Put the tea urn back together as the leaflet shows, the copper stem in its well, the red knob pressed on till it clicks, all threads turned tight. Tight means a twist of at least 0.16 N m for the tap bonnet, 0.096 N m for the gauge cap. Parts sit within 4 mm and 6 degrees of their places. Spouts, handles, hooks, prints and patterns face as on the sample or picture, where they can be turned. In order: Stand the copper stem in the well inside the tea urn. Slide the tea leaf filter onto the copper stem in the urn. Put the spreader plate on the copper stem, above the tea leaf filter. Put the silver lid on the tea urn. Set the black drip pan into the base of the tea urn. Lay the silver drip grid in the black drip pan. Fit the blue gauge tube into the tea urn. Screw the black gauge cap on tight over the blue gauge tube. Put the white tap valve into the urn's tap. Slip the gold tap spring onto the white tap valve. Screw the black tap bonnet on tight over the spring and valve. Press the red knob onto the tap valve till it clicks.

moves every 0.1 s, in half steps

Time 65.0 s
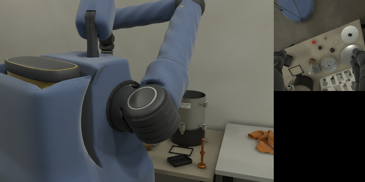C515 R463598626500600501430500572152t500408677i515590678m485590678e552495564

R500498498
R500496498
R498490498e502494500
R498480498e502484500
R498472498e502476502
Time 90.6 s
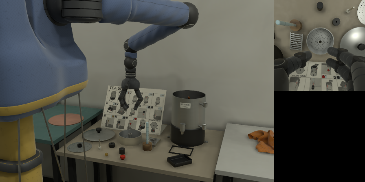C515 R490640686500600499405500532035t500470677i515528678m485528678e555504613

R489598497
R496598498503498500500
R499594499e483560502
R500588497503498500500
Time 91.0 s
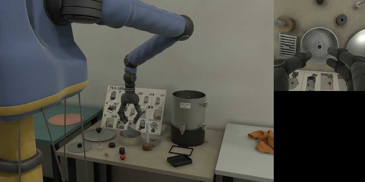C515 R489661686500600499405500531035t500470677i515528678m485528678e550518615

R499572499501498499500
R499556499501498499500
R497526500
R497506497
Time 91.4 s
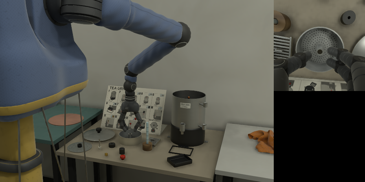C515 R489672686500600500404500530035t500470677i515528678m485528678e547526616

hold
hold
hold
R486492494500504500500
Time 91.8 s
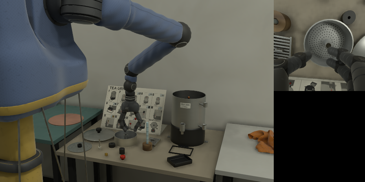C515 R489671686500600500405500530035t500470677i515528678m485528678e547526615

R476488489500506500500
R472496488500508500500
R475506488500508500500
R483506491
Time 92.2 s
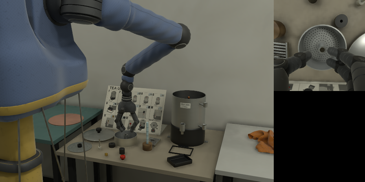C515 R484671683500600500406500535035t500470677i515528678m485528678e547528615

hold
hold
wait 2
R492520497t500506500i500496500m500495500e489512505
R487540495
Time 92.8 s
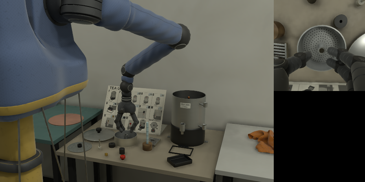C515 R484673683500600500406500535034t500471677i515528678m485528678e546529616

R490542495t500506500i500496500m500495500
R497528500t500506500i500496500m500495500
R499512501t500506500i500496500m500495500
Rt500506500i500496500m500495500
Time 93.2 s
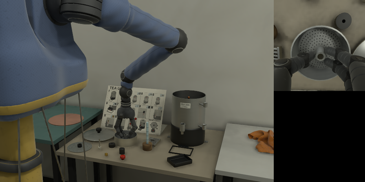C515 R483680683500600500406500535020t500479677i515523678m485521678e544533616

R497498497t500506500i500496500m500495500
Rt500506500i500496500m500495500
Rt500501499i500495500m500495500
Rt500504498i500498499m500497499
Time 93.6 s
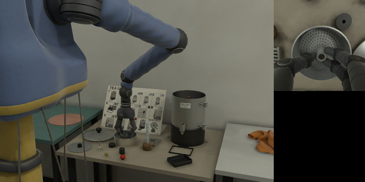C515 R483680683500600500406500535013t500483677i515519678m485517679e544534616

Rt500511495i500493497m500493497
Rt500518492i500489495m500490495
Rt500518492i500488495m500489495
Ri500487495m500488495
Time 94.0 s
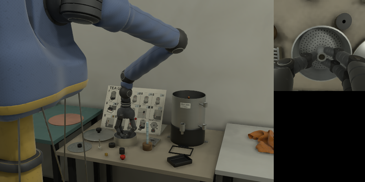C515 R483680683500600500406500535009t500485676i515519677m485516677e544534616

R497494500
R497474500
R497452500
R500428500e518458499
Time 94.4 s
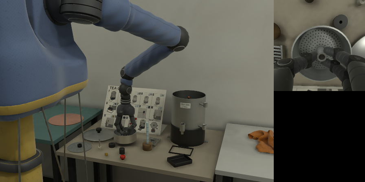C515 R482674683500600500406500535009t500486676i515519677m485516677e545531616

R499410499e521442502
R497398500
R496396498
R497394500
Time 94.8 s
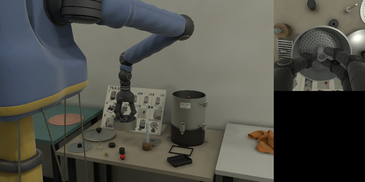C515 R482652683500600501406499535009t500486676i515519677m485516677e551518615

R500394500e516434499
R500394500
R504392502
R517398501
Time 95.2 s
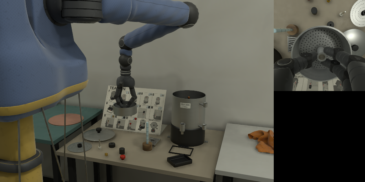C515 R484630683500600501406499535009t500486676i515519677m485516677e555504613

R531400504e522436482
R547408503
R559416507
R572430506e522426471
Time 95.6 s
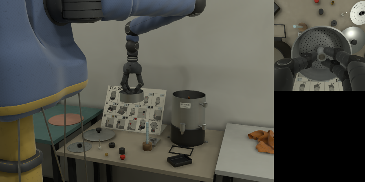C515 R495611684500600501406499535009t500486676i515519677m485516677e561491607

R583440507e522424468
R587450508e527448461
R592462507
R597470507
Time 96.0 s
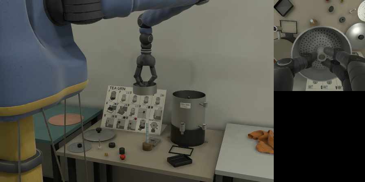C515 R515602686499600500406499535009t500486676i515519677m485516677e567478599

R600476507
R600482507e519494471
R599486509e516490474
R600488510e512494481
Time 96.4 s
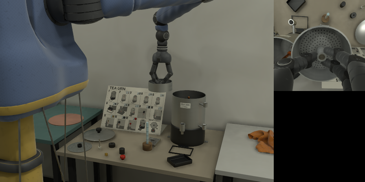C515 R538599688499600500406499535009t500486676i515519677m485516677e571476592

R600490507e512500481
R600490507e509502486
R600492507e506506492
R600494507e503508497
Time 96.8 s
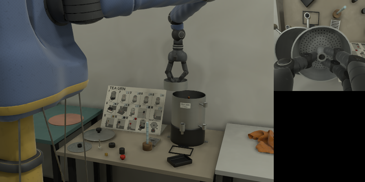C515 R561598689499600500406499535009t500486676i515519677m485516677e574475588

R595500507e501508499
R580514507e497514508
R559532505
R532546502
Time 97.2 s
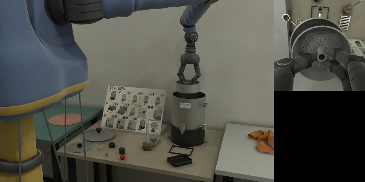C515 R577603691499600500406499535009t500486676i515519677m485516677e574477588

R507548499e500550508
R496530498
hold
hold
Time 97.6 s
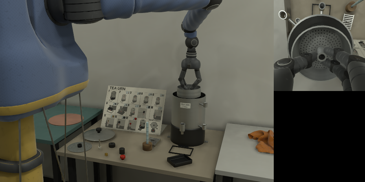C515 R578609691500600500406500535009t500486676i515519677m485516677e574483588

hold
hold
hold
R499500499503500500500
R500502497506500500500
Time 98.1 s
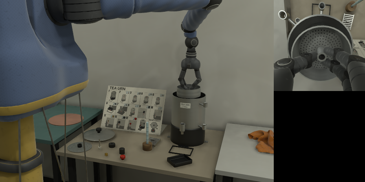C515 R578609691500600501406500535009t500486676i515519677m485516677e575483588

R502504496506500500500
R500506497
R496508498
R494510500
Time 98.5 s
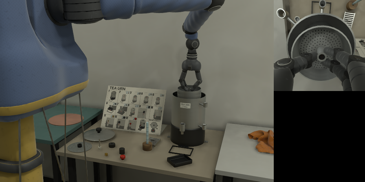C515 R578611691500600503406499535009t500486676i515519677m485516677e576485586

R494508500
R497504500
hold
hold
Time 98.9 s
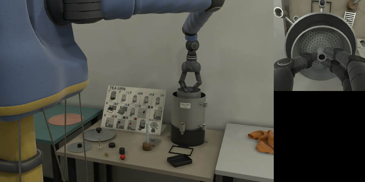C515 R578613691499600503406498535009t500486676i515519677m485516677e576486586

hold
hold
R496526498
R496556498
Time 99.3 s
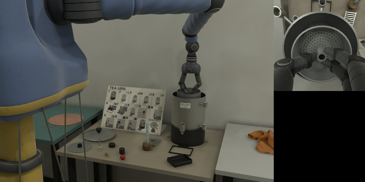C515 R578617691499600503406498535009t500486676i515519677m485516677e575487587

R497570497t500515494i500486495
R499560499
R497542500e488526514
R496520498e493516513
